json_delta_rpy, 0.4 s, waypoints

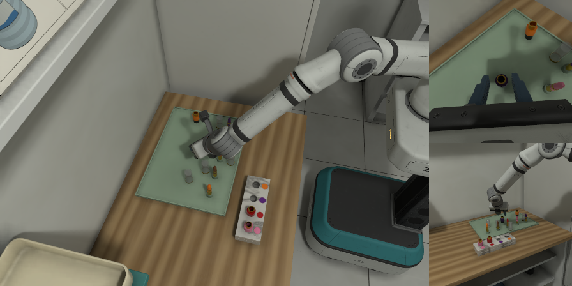R 757 275 840, 53 -39 -75, -60 -80 -1, 39. Camera 513 875 1713, 18 -57 -80, -96 -28 -1

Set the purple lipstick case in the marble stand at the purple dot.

{"arm": {"position": {"x": 10.6, "y": -8.2, "z": -36.3}}}
